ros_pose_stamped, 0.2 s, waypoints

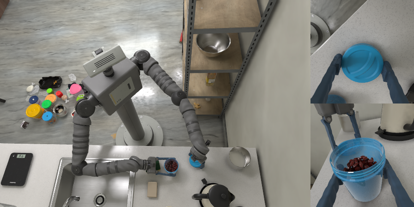R 627 -90 956, 67 65 -35, 70 -72 0, 82. L 701 52 934, 0 0 -100, 99 -12 0, 91. Camera 832 -267 2364, -38 26 -89, 70 71 -9
right_pose: {position: {x: 0.6275, y: -0.0895, z: 0.9556}, orientation: {x: -0.761, y: -0.310, z: -0.527, w: 0.215}}
right_gripper: {position: 0.0821}
left_pose: {position: {x: 0.7013, y: 0.0520, z: 0.9344}, orientation: {x: -0.749, y: -0.662, z: -0.002, w: 0.001}}
left_gripper: {position: 0.0913}

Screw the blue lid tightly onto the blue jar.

right_pose: {position: {x: 0.6272, y: -0.0895, z: 0.9554}, orientation: {x: -0.762, y: -0.310, z: -0.527, w: 0.215}}
right_gripper: {position: 0.0733}
left_pose: {position: {x: 0.6959, y: 0.0415, z: 0.9856}, orientation: {x: -0.748, y: -0.664, z: 0.000, w: 0.002}}
left_gripper: {position: 0.0818}
